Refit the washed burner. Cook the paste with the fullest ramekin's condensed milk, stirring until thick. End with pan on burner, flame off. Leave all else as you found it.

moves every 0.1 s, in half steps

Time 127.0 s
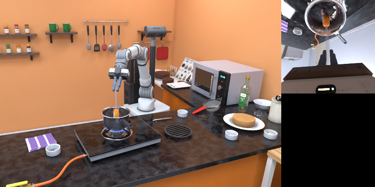C519 R465610560486572432598500480011e501577689

R500506500
R500508500
R500510500
R500510500
R500510500
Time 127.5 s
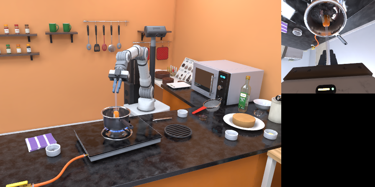C519 R465613559486572432598500480011e501577689

R500510500
R500510500
R498508501
R498506501
R500506500
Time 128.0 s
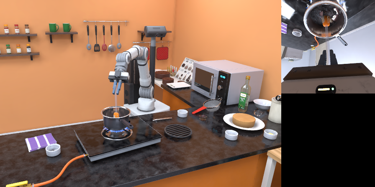C519 R465615560486572432598500480011e501577689

R500500500
hold
hold
hold
hold
